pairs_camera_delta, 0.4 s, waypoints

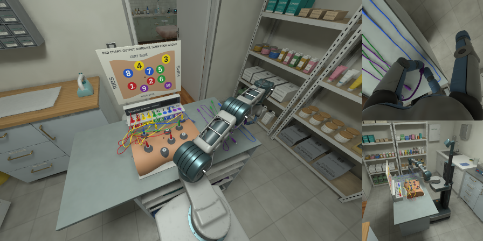R 432 6 873, 0 70 72, 50 62 -61, 6, tips 0 -12 157, 104 0 153, 0 13 157, -104 0 153. Base. Camera 1569, 0 -70 -71

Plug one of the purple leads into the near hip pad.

position x=-107 y=+14 z=-64 rotation rx=-0.3 ry=-15.2 rz=-16.2 grip=-6 thumb thumb_x=+0 thumb_y=+18 thumb_z=-11 index index_x=-3 index_y=+0 index_z=+2 middle middle_x=+0 middle_y=-28 middle_z=-19 ring ring_x=+3 ring_y=+0 ring_z=+2 | base forward=+0 left=+0 turn_left=+0.0
